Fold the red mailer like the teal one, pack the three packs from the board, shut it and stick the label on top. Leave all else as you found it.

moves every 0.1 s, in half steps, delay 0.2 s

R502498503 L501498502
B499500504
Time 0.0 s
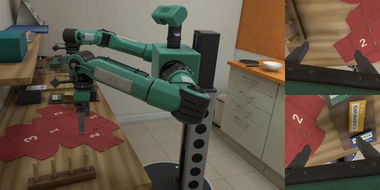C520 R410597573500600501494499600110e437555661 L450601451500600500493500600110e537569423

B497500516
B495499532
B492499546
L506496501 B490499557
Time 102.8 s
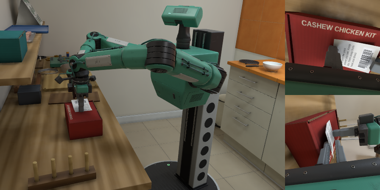C520 R426608531534528410510404474020e426556667 L434613507497600499465500594000e516540462

R474452568524500508500e536450546 L487520539
R477446564525500510500e534456540 L497536514
R483450548520500509500e526472531 L503530498
R491460531512500504500e516488521
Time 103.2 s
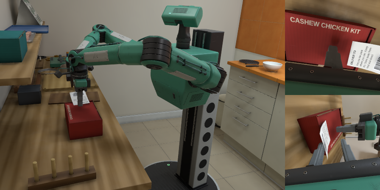C520 R421600547532542415515409461040e434546678 L431613515497600499465500594000e512541467

R495478518506500501500e505498508 L503486498
Re499500498 L502464503
L492466529
L484490553
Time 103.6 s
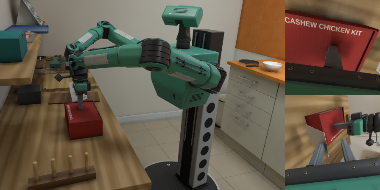C520 R418593554530550419518413454040e437544682 L431613515497600499465500594000e512540467

L486518542e471508533
L497536514
L503530498
L504514495
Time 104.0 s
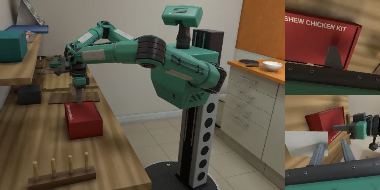C520 R418594554530549419518413454040e437544682 L428613523497600499465500594000e507541473

L504510495
hold
hold
hold
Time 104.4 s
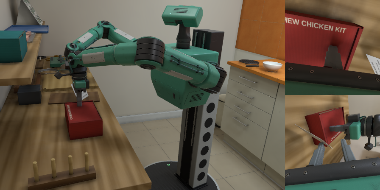C520 R418593554530549419518413454040e437544681 L428615523496600499465500594000e507541472

hold
hold
R503498498
hold
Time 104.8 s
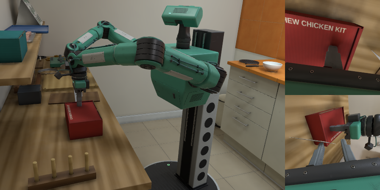C520 R418593554530549419518413454040e437544681 L428615523496600499465499594000e507541472

hold
hold
hold
hold
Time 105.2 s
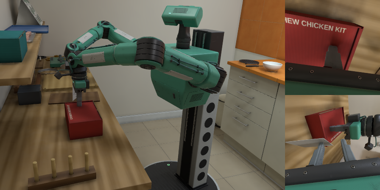C520 R418593554530549419518413454040e437544681 L428615523496600499465499594000e507541472

hold
hold
hold
hold
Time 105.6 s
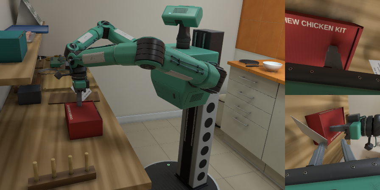C520 R418593554530549419518413454040e437544681 L428615523496600499465499594000e507541472

hold
L506472491
L514434484497498499514
L533420470e538460481
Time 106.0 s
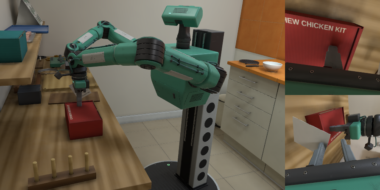C520 R418593554530549419518413454040e437544681 L428615523497600499465500594000e508541472

L555434456500500500521e555462463
L565444445
L564450441500500500513
R501500497 L564452441
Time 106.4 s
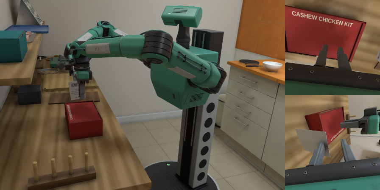C520 R418593553530549419518413454040e437544681 L436600515496600498465500594027e519532464

L559456447e563484461
L539472468
L515488490
hold
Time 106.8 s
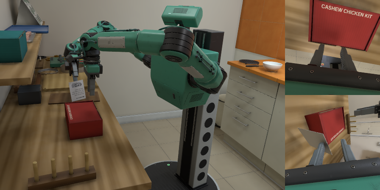C520 R418593553530550419518413454040e437544681 L448591503496600498464500593040e532529456

L500500500
hold
hold
hold
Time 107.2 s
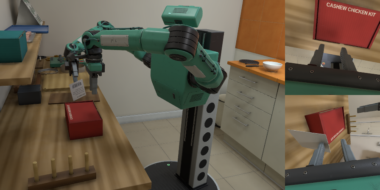C520 R418594553530549419518413454040e437544681 L449590503497600498465501594040e532529456

hold
R503498501
hold
hold
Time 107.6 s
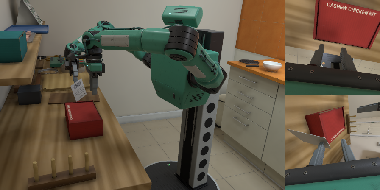C520 R418594553530550419518413454040e437544681 L449590503497600498465501594040e532529456

hold
hold
hold
hold
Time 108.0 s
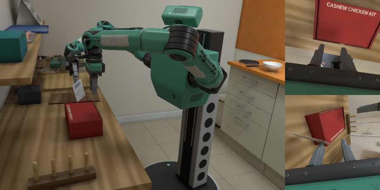C520 R418593553530550419518413454040e437544681 L449590503497600498465501594040e532529456

hold
hold
hold
hold
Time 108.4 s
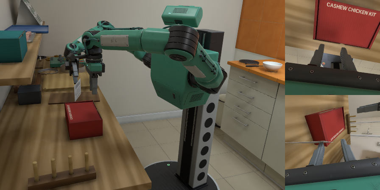C520 R418593553530549419518413454040e437544681 L449590503497600498465501594040e532529456

hold
hold
hold
hold
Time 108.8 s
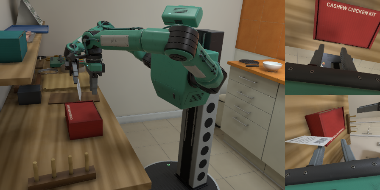C520 R418593553530549419518413454040e437544681 L449590503497600498465501594040e532529456

hold
hold
hold
hold
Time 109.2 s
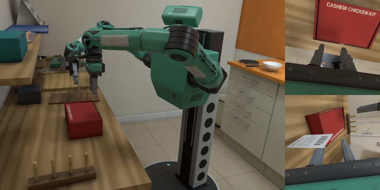C520 R418593553530550419518413454040e437544681 L449590503497600498465501594040e532529456

hold
hold
hold
hold
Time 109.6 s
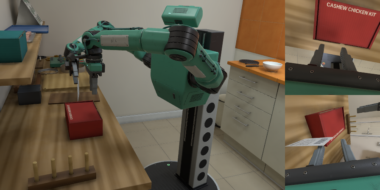C520 R418593553530550419518413454040e437544681 L449590503497600498465501594040e532529456

hold
hold
hold
hold
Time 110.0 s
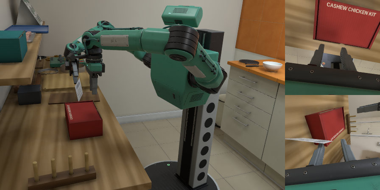C520 R418593553530550419518413454040e437544681 L449590503497600498465501594040e532529456

hold
hold
hold
hold
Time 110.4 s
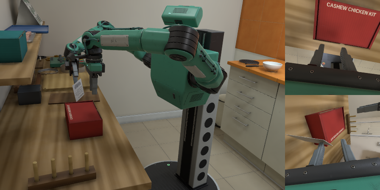C520 R418593553530550419518413454040e437544681 L449590503497600498465501594040e532529456

hold
hold
hold
hold
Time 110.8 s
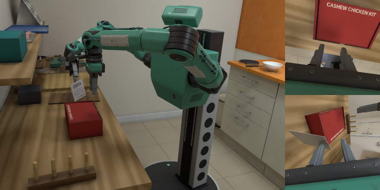C520 R418593553530550419518413454040e437544681 L449590503497600498465501594040e532529456

hold
hold
hold
hold
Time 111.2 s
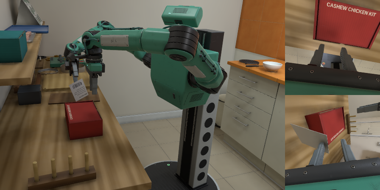C520 R418593553530550419518413454040e437544681 L449590503497600498465501594040e532529456

hold
hold
hold
R503500498515498502500e496482479
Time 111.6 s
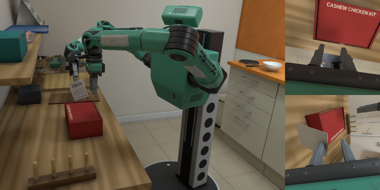C520 R418593553530550419518413454040e437544681 L449590503497600498465501594040e532529456

R504502495530498502500e496462460
R504502491544498503500e495450439
R504504491554496504500e490450421
R505506492560494505500e487458411
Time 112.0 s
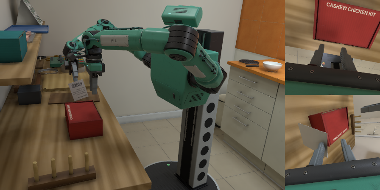C520 R418594553531561427519421442040e436537674 L449590503497600498465501594040e532529456

R506508494560494505497e482472405
R505510497559492503500e480486401
R504510500555490501491e481496403
R504508502544490503500e488496418
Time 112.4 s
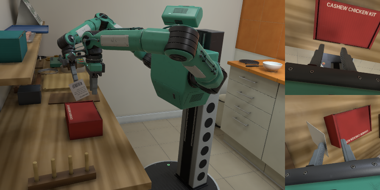C520 R419596551531587462524454415037e434530656 L449590502497600498465501594040e532529456

R502506506534492505470e492498439
R497504518519496504500
R494504528506498501500
R495502522
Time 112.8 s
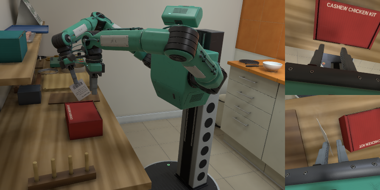C520 R418598552530595492530482406000e432529644 L449590502496600498465500594040e532529456

hold
hold
hold
R511490491478506499500 L497506499500500500493
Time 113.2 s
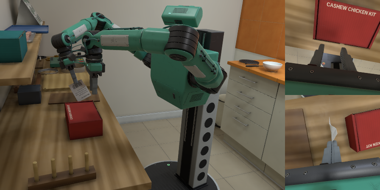C520 R417598556530595493531483406000e432530646 L449590503497600498465501594040e532529456

R516480485456510497500 L488512500500502500485
R516474485447512495500 L485514502
R517476482446514494500 L485514502500500500493
R518476479446514496500 L486516497
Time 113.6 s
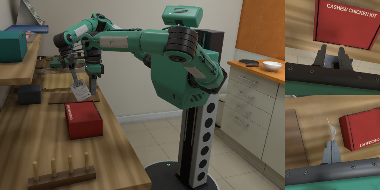C520 R419596553531591472526464410000e432535659 L447592502497600498465500594025e530530457

R517476475446514496500 L486516497500500500493
R522490460447512495500 L487514499
R523510443447512495500 L487514499501500502497
R525524430447514495500 L489514497
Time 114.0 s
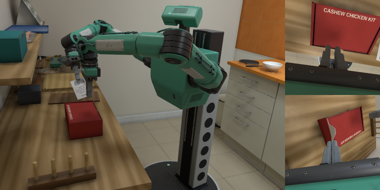C520 R423592548528571436516431430000e432546673 L444596502497600498465501594011e527533457

R528528424447514495500 L489512497500500500495
R528528428450512496500 L490510499
R524524440457510496500 L494508499
R514514465473506498500 L499504498
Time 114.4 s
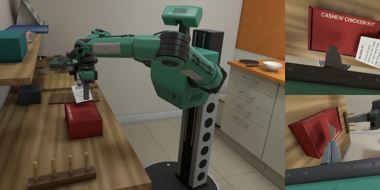C520 R428597533523541412508409460000e427564672 L440599502497600499465500594000e524535458

R508504486
L503498501
R504498500
hold
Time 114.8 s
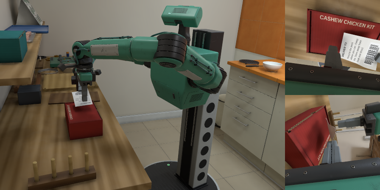C520 R429600527520525405506403475000e425574671 L439600502497600499465500594000e524535458

hold
R503500501
hold
hold
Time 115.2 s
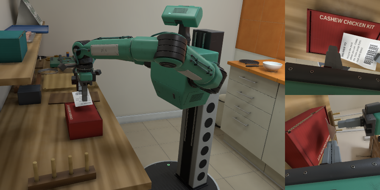C520 R429600527520525405506403475000e425574671 L439600502497600499465500594000e524535458

hold
R503514498500502500500 L489512512e482504513
R504530495502502499500 L477528524e467510523
R501538494 L477540527
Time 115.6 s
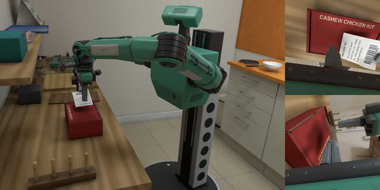C520 R430601527520526405506403475000e425575671 L438601503497600499465500594000e523535459

R501538494 L483542522
R503530498 L491540515
R504520500 L497534511
R503512501 L503526505
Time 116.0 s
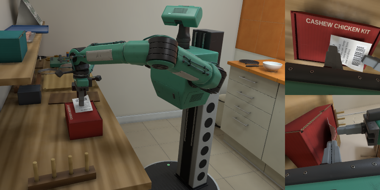C520 R430609526520526405505403475000e424580669 L434610508497600499465500594000e516539463

L503520501
L503516498
L503514501
hold
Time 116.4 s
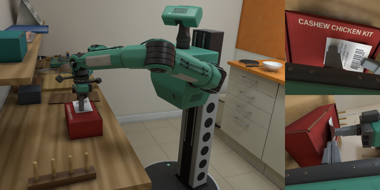C520 R430611526519526405505403475000e424581669 L434615508497600499465500594000e515542462

hold
R502492499502500499514
R502486499
R502488499
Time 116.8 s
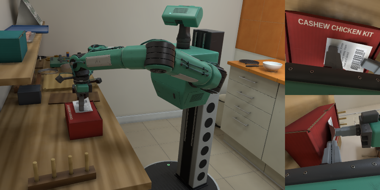C520 R430610526519526405506404474014e424580669 L434615509497600499465500594000e515542462

R502494499
hold
hold
hold
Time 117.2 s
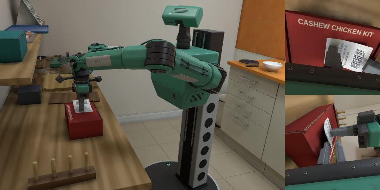C520 R430609526519527406505404474014e424579669 L434615509496600498465500594000e515542462

hold
R497496511
R494496520500500500503
R493494526
R493494526500500500504
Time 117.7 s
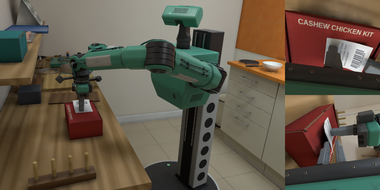C520 R429609528519527406505404474014e425579671 L434615509496600498465500594000e515542462

R492494524
R492494521
R497494514
hold
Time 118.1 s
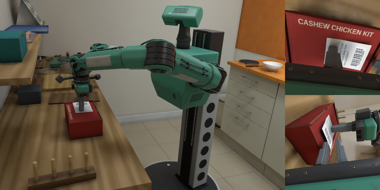C520 R427608533519526406505404474018e427580676 L434615509496600498465500594000e515542462

hold
hold
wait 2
R492492521503500501504 L503484501e500492504
R486484545508500502512 L500464504e502480511
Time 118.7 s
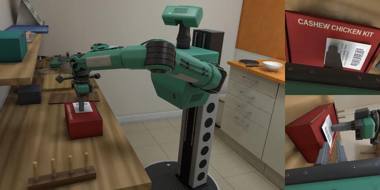C520 R427607534519526406505404474018e428580677 L434615509496600498465500594000e515542462

R482472558512500504500 L493466530
R482464558517500504510 L487488551
R480460555519500504500e522444531 L488520538
R482458549522500505500 L496536512
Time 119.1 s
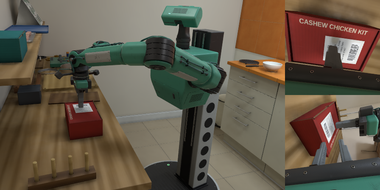C520 R423603544519533407507406468039e432573686 L432610513497600499465500594000e513539467

R488462538517500504500 L502530499
R494472528511498503500 L505516497
R496486517
R498496504503500501500 L503506498
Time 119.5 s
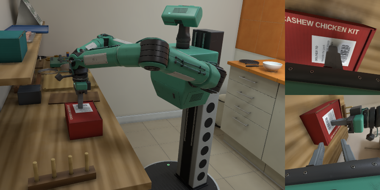C520 R420595554518545413509411456040e437564691 L431615516496600499465500594000e511541467

L503486498
R503498498 L502464503
L492464529e488484526
L485488552e470494543
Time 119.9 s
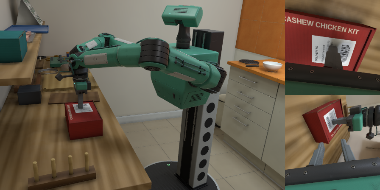C520 R419595555518547414509412454040e437564691 L431613516497600499465500594000e511540468

L488520541
L495536515
L502530496
L505514497
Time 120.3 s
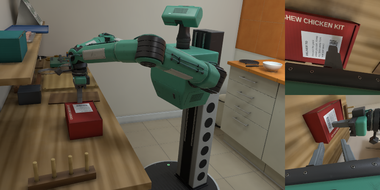C520 R419595556518547414509412454040e437564691 L428613524497600498465500594000e507541473

L505512497
hold
hold
hold
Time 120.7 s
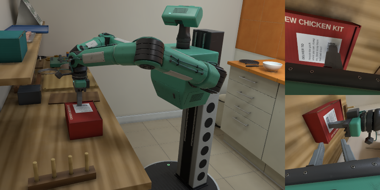C520 R419594555518547414510412454040e437564691 L428615524496600499465500594000e506541473

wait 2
L509472492
L516434485500500500514e520468494
L535420469e539458480
L554434454500500500526e554466461
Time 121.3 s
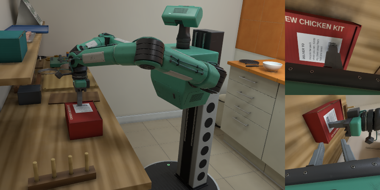C520 R419595555518547414509412454040e437564691 L429611523497600499465500594000e509538472

L563446442e560476453
L563450439500500500513e563480451
L564452441e566482454
L561454447e561484462
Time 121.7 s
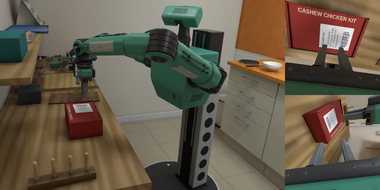C520 R419594555518547414510412454040e437564691 L439598513496600499465500594037e523531462

L539472468
L514490489
hold
hold
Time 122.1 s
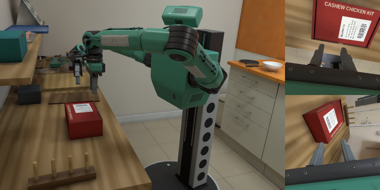C520 R419594555518547414510412454040e437564691 L449590504496600499465500594040e532529456

hold
hold
hold
hold
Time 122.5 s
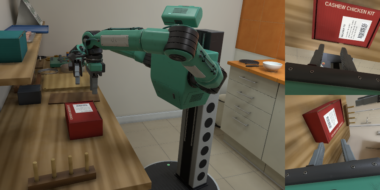C520 R419595555518547414509412454040e437564691 L449590504496600499465500594040e532529456

hold
hold
hold
hold
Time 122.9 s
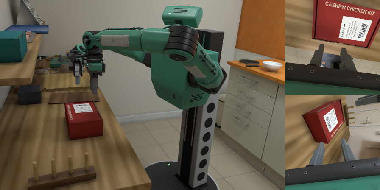C520 R419595555518547414509412454040e437564691 L449590504496600499465500594040e532529456

hold
hold
hold
hold
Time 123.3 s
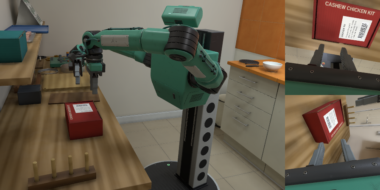C520 R419595555518547414509412454040e437564691 L449590504496600499465500594040e532529456

done
